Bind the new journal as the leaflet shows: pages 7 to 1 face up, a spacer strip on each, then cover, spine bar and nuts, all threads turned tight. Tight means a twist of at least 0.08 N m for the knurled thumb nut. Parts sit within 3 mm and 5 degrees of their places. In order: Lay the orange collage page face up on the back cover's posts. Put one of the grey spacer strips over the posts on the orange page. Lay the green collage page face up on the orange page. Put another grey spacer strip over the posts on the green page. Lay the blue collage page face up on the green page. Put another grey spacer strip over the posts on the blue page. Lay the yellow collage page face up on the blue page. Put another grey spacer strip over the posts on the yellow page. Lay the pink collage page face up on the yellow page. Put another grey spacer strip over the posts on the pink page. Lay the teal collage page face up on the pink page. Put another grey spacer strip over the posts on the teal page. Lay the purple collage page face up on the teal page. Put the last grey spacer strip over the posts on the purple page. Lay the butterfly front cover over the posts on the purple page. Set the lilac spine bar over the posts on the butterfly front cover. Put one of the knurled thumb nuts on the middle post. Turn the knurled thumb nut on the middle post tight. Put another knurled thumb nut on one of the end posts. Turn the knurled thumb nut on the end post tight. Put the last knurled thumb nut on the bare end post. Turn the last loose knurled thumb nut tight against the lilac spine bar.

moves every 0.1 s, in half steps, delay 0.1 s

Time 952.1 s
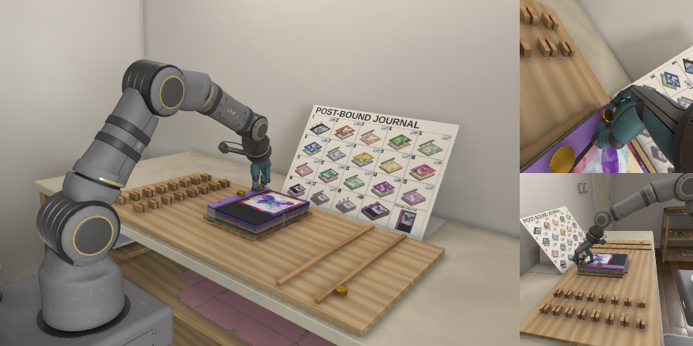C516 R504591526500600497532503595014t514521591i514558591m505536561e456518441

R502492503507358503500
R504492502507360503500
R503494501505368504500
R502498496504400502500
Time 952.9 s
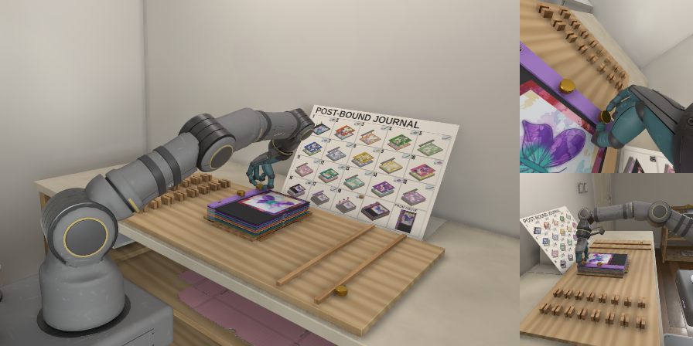C516 R505590527500600500429500571014t514521591i514558591m505537562e477543449

hold
hold
R500500500500502500500t500504499i500496500
R500500500500506500500t500505499
R502500499500510500500t500504500i500495500
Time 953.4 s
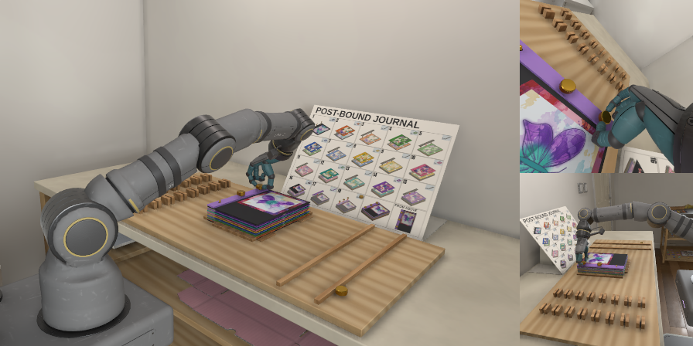C516 R504590527500600500429500571011t514523590i514556591m505537562e477544449

R502498499500518500500t500498500i500499500
R501498502500548500500t500505498i501493497m500500499
R503498501500584500500t502514493i503487492m500500497
R503498498500618500500t503519490i504483490
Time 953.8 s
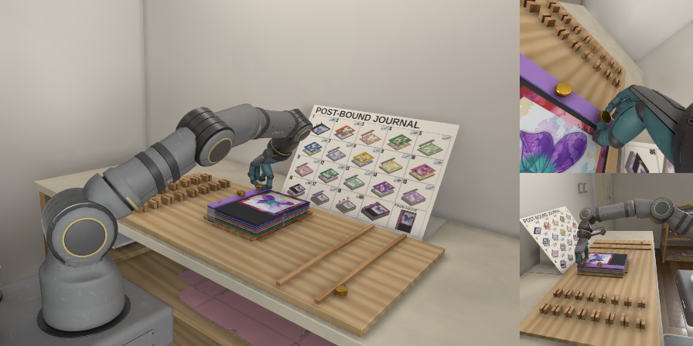C516 R505590527500600499441501581008t514524590i515553591m505537562e477540446

R502498496502634499500t502517491i502486492m500500497
R501500494502636499500t503519490i503484491m500500497
R500500496502630499500t504519490i501483490
R500500496502622499500i496484491m500500497
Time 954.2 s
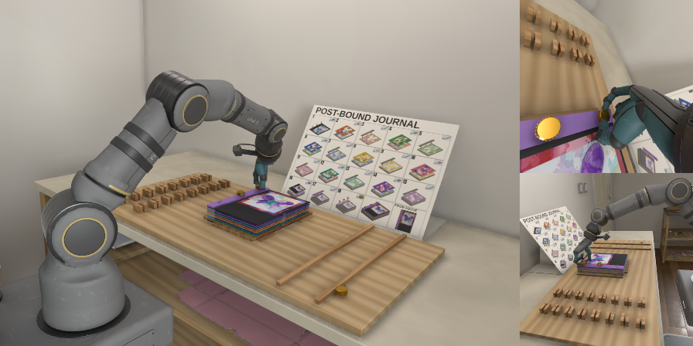C516 R505591527500600499509501600006t512526590i520553591m505537558e466523439

R502500496502616499500t506517491i500484491
R502500496502614499500t505516492m500500498
R502500496500614500500t504515492i501485492m500500498
R502500496500622500500t504514493i501486493
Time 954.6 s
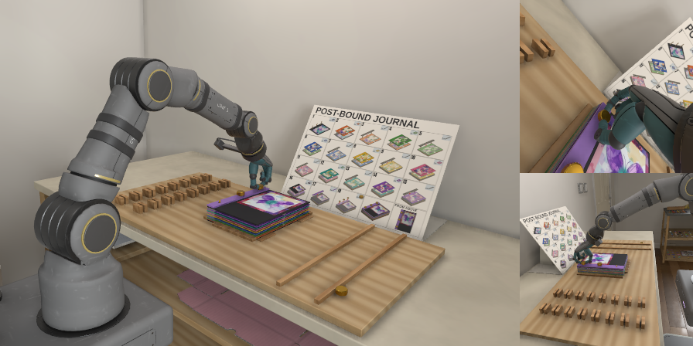C516 R504590526499600499567501574006t513526590i517553591m505537555e450517443

R502500499499630498500m500501498
R502498499498638497500t505513494i498487493
R502498499497644495500
R500498500497642495500t505513494i499488494
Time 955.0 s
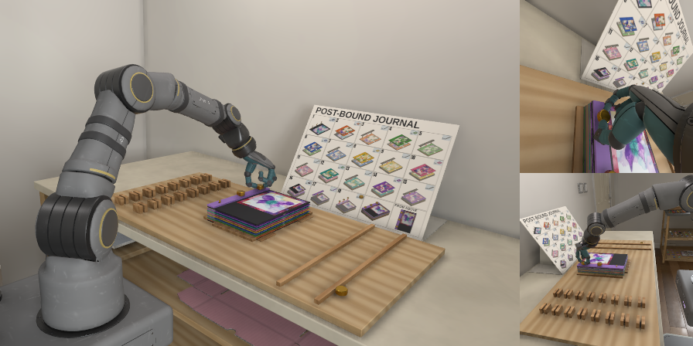C516 R505590526497600501599503512007t514525590i517553591m505538553e439522455

R500498500497634495500t503513494i501490495
R497500499498598497500t503512494i501491495
R497502499497558499500i500492495
Rt503511495i501493496
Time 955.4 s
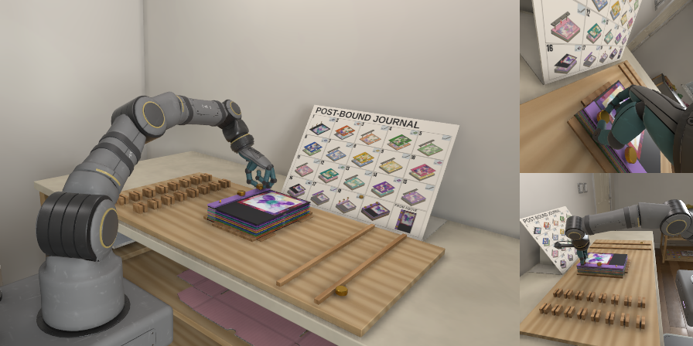C516 R505590526500600501585501447008t515524591i515552591m505538553e441538468

hold
hold
hold
Rt502513494i502490496
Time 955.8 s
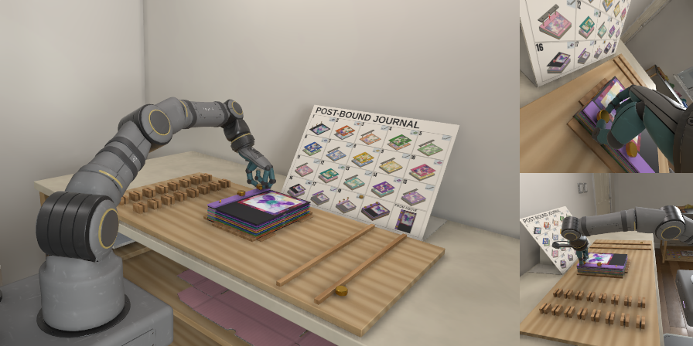C516 R504590526500600500581500442008t516524590i515553591m505538553e444543470

R502500499500496500500t501507497i501494498
R502500499500490500500t500501500i500499500
R502500499500470500500t500499500i500501500
R503500498500436500500t500498500i500502500
R503498498500402500500t500497500i500502499
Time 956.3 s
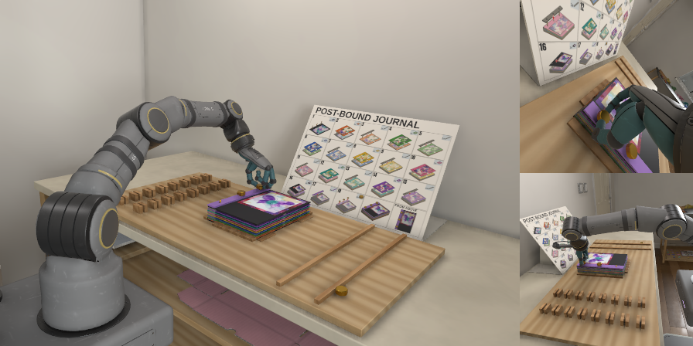C516 R504590526500600500584500446009t516524591i515553592m505538553e442541470

R503500498500376500500t499497500i499502499
R501500497500362500500
R497500499502358499500i500501500
R497498499502362499500
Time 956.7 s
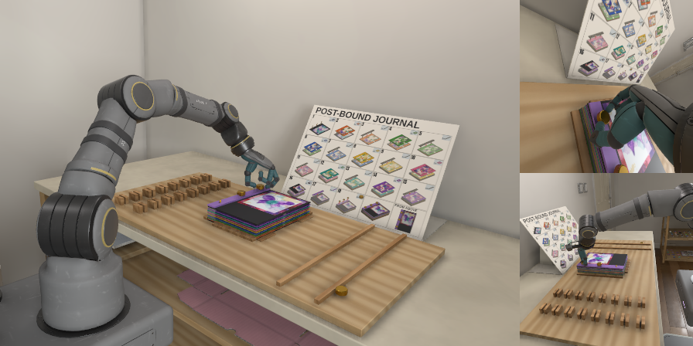C516 R505591526499600499600501503014t516520591i514556591m505538553e438526459

R498496501503370498500t500501500i500501501m500499504
R501496502503378498500t499501500m500500505
R502494503503384498500m500500505
R504492502504384500500i500501500m500500503
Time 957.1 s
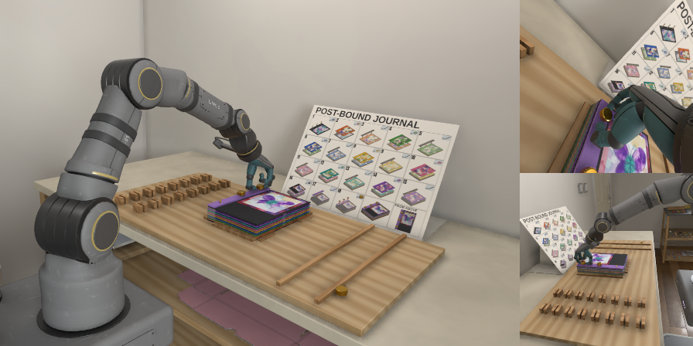C516 R504591526499600498572502569014t515521591i514557592m505537556e446517446

R504492502503382501500
R502492503504374502500
R502492503505364504500i500499500
R504492502505360504500m500500501
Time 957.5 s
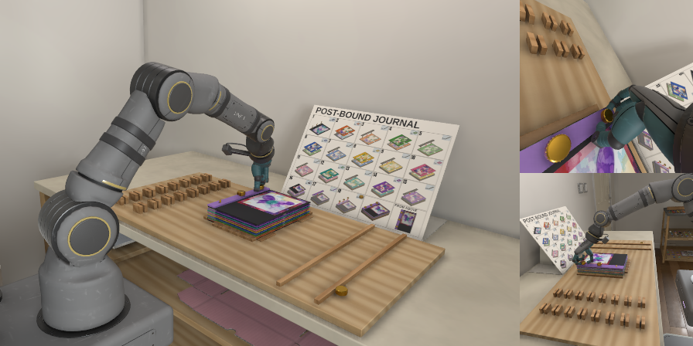C516 R504591526501600497524503597014t514521591i514558592m505537559e461520439

R504492502505362504500m500500502
R504496500505378504500m500500503
R504500495502416503500
R503502493
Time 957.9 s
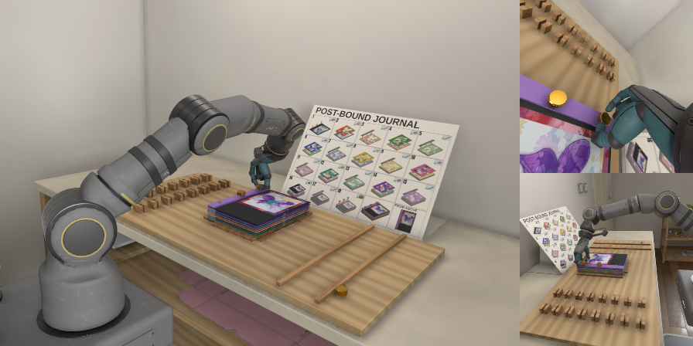C516 R504590528501600499444501583013t515521591i514557592m505537561e476536445

hold
hold
hold
R502498499501502502500t500501500i500499500
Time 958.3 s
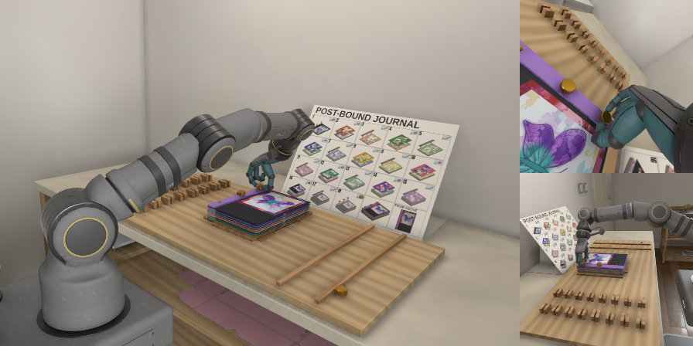C516 R504590527500600500429500571013t514521591i514557592m505537562e477544449

R502498499501506502500t500505500i500495500
R502498499500508500500
R500498500500518500500
R502498499500550500500t500498499i500499499
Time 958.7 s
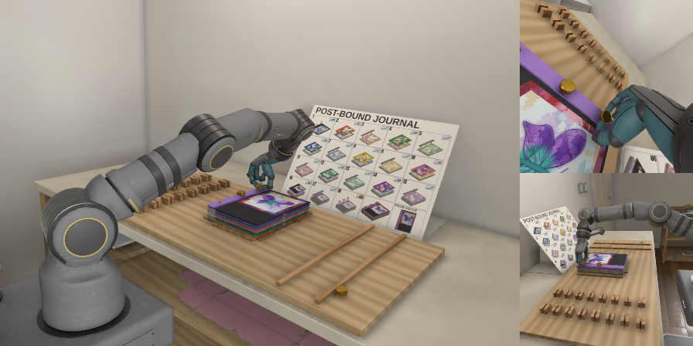C516 R505590527500600500431500572009t514524591i514555592m505537562e477543448

R502500499500586500500t500506497i501492496m500500499
R502500496500618500500t502514493i503486492m500500497
R502500496500634500500t503520490i504482489
R503500493500636500500m500500497
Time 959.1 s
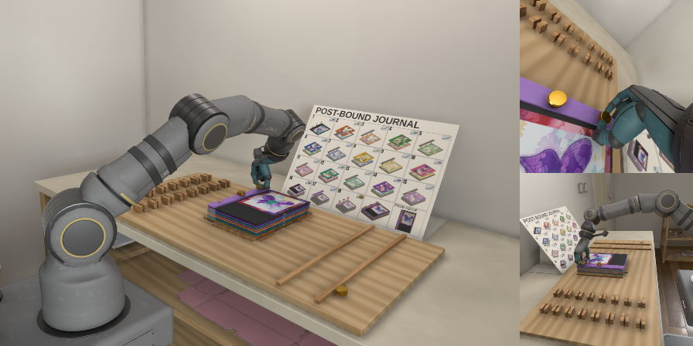C516 R505590527500600499463501593008t514524590i515553591m505537561e473531441

R501500494502630499500t502519490m500500497
R501500494502622499500t501518491i504482490
R501500494502616499500t501517491i504483490m500500497
R500500496502614499500t500516492i503483491
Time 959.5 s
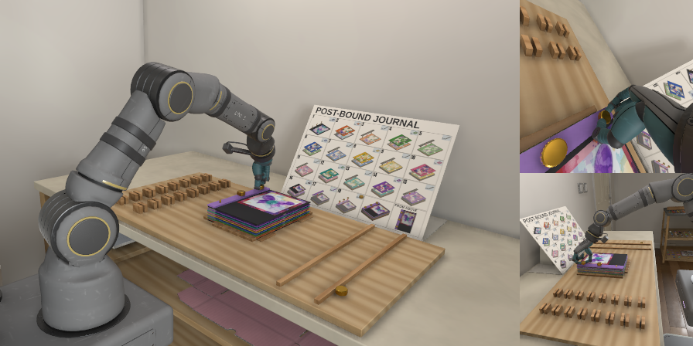C516 R505591527500600499534501594007t516525590i515553591m505537557e458519440

R500500496500614500500t500515492i503484491m500500498
R500500496500622500500t499514493i503484492m500500498
R500500496499630498500i501485492
R500500496498638497500t500513493m500501498
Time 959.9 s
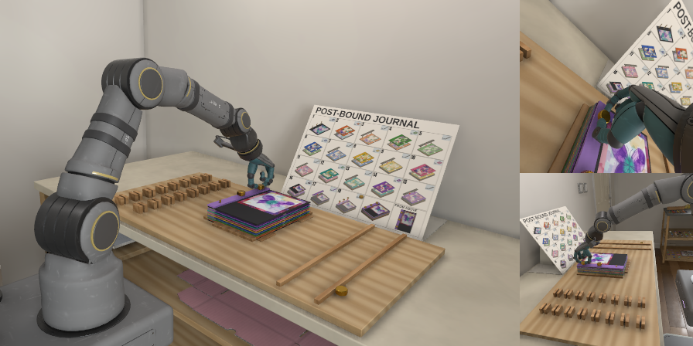C516 R505590526498600500583502555007t516526590i517553591m505537554e443518448

R500498496497644495500
R501498497498642497500i501486493
R499498498498634497500t499513494
R498500497498598497500t499512494i501489494
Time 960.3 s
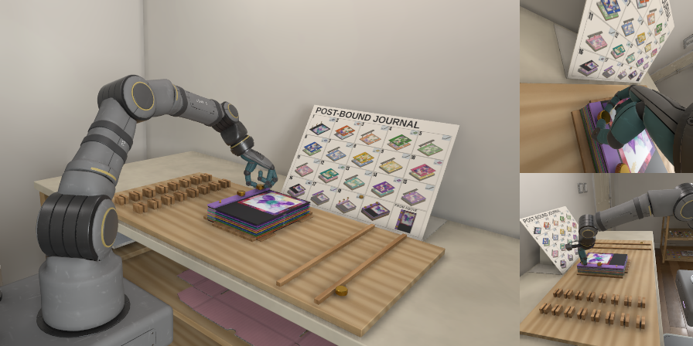C516 R505590526499600501598502481008t516524590i516552591m505538552e438530462

R497502495499558498500t499511495
Ri502490495
Rt500510496i502491495
R498500497498502501500t500509496
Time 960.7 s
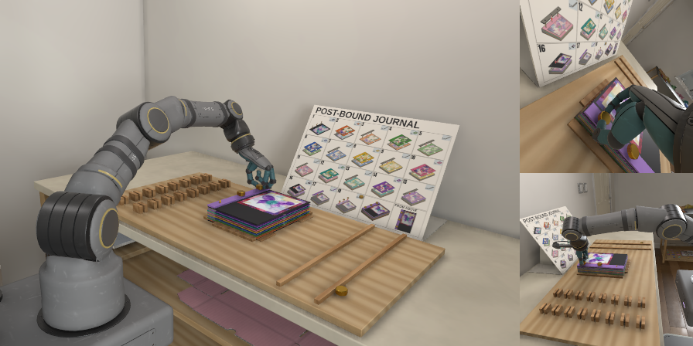C516 R505590526500600501582500442008t515524590i515552592m505538552e443542470

hold
Ri501492496
hold
hold
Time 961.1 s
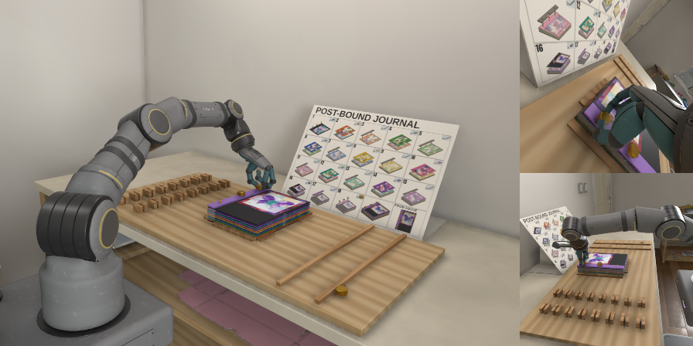C516 R505590526500600501581500441008t515524590i515552592m505538552e443542470

R501498497500500500500
hold
hold
hold
R502498499500500500500
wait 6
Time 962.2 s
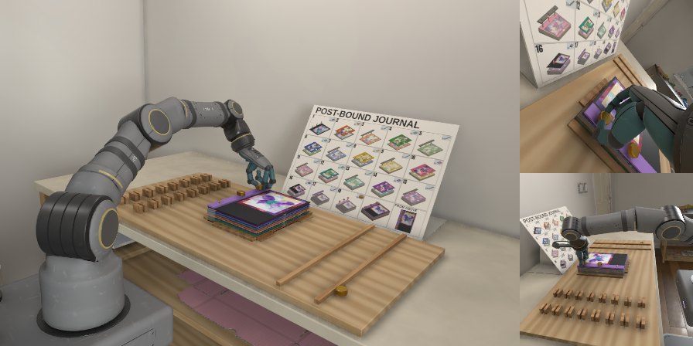C516 R505590526500600501581500441008t515524590i515552592m505538552e443543470

hold
R501500497498492501500t499507497i501493496
R500500496498480501500t500503499i501497499
R501500497498450501500t500499500i500501500
R501500497498416501500t500499500
R501500497498386501500t499498500i499502500
